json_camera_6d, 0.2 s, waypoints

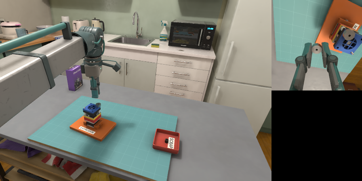R -168 10 698, -4 88 47, -4 47 -88, 19. Camera 1271, 4 -88 -47
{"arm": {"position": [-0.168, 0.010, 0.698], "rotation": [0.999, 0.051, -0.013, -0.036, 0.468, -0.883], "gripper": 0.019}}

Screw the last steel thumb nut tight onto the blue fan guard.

{"arm": {"position": [-0.183, 0.019, 0.648], "rotation": [0.829, -0.233, 0.508, 0.558, 0.410, -0.722], "gripper": 0.013}}
